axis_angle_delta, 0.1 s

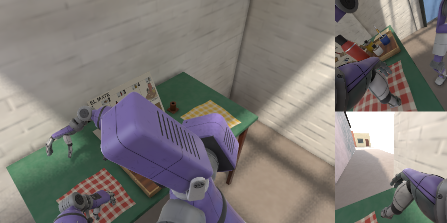R 658 -159 216, -6 58 -81, 95 29 13, 73, tips 15 3 125, 21 90 125, 4 91 125, -12 91 121. L 398 -46 64, -1 0 -100, 33 94 0, 72, tips 15 -3 124, 21 -90 126, 4 -90 125, -12 -91 122. Base. Camera -24 378 1154, 22 -69 -68, -95 -31 0

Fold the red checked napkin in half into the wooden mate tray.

right position: -0.4 1.6 -4.0; rotation: -0.66 -0.27 0.71 9.2; gripper: 7.2; thumb: 0.0 0.0 0.0; index: 0.0 0.0 0.0; middle: 0.0 -0.1 0.0; ring: 0.0 0.0 0.0
left position: 0.0 0.0 0.0; rotation: -0.18 -0.89 0.41 0.1; gripper: 7.2; thumb: 0.0 0.0 0.0; index: 0.0 0.0 0.0; middle: 0.0 0.0 0.0; ring: 0.0 0.0 0.0
base: 0.0 0.0 0.0
